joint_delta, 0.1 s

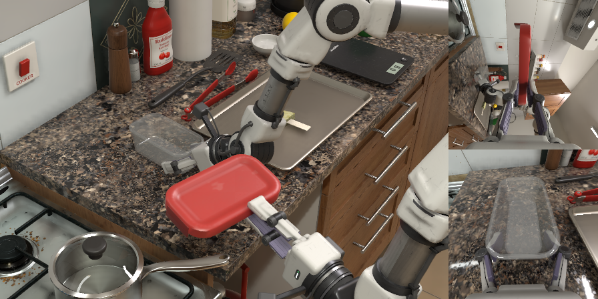R joints 104 3 85 -120 -46 -21, 696 -415 21, 53 -65 -54, -78 -63 0, 76. L joints 119 -2 103 123 -93 104, 643 52 265, 49 -85 19, -9 17 98, 15. Torso joints 761. Camera 850 837 971, -16 -79 -59, -98 17 2

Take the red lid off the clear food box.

R492499494499500502491 L499500499500500500485
